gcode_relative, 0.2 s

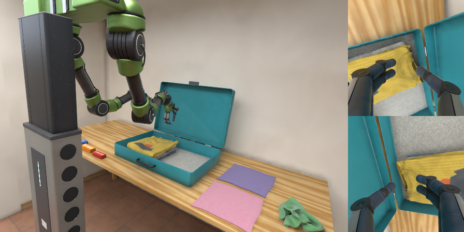R 710 -14 261, 26 0 -97, -97 2 -26, 40, tips 0 -29 146, 12 28 147, -12 28 147. L 707 194 261, 26 1 -97, 91 -33 24, 40, tips 0 29 146, 12 -28 147, -12 -28 146. Base. Camera -470 -846 636, 80 55 -23, 58 -82 6

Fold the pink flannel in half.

T1 G91 G1 X0.1 Y1.6 Z0.0 A0.0 B0.0 C0.0 S40.3
T2 G91 G1 X0.2 Y1.4 Z-0.3 A0.0 B0.0 C0.0 S39.9
M100 (base) -1.0 -10.2 0.0
